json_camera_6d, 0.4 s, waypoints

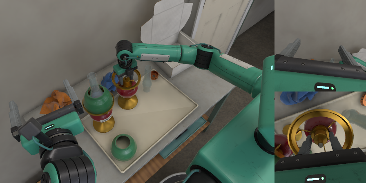R -57 -61 1136, 0 57 82, 83 -46 32, 50. L -216 11 495, -48 -67 56, 88 -40 27, 110. Base. Camera 1101, 1 -58 -82
{"right": {"position": [-0.057, -0.061, 1.136], "rotation": [-0.563, -0.678, 0.473, 0.827, -0.461, 0.323], "gripper": 0.050}, "left": {"position": [-0.216, 0.011, 0.495], "rotation": [-0.045, -0.621, -0.782, 0.877, -0.400, 0.267], "gripper": 0.110}, "base": [0.000, 0.000, 0.000]}

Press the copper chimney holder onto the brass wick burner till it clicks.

{"right": {"position": [-0.050, -0.094, 1.111], "rotation": [-0.591, -0.662, 0.462, 0.807, -0.484, 0.339], "gripper": 0.050}, "left": {"position": [-0.215, 0.011, 0.494], "rotation": [-0.044, -0.622, -0.782, 0.877, -0.400, 0.268], "gripper": 0.110}, "base": [0.000, 0.000, 0.000]}
